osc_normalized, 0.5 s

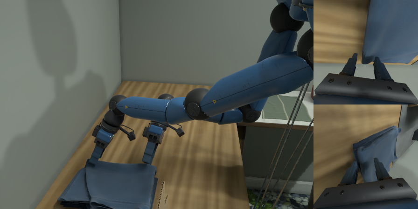R 532 -3 860, 21 61 -77, -2 79 62, 48. L 724 9 858, 39 16 -91, -3 99 16, 48. Base. Camera 342 1028 1546, 14 -90 -40, -99 -16 1

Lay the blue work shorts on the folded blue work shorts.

[-0.009, -0.072, 0.065, 0.000, 0.000, 0.000, -0.87, -0.055, -0.001, 0.146, 0.000, 0.000, 0.000, -0.88, 0.000, 0.000, 0.000]
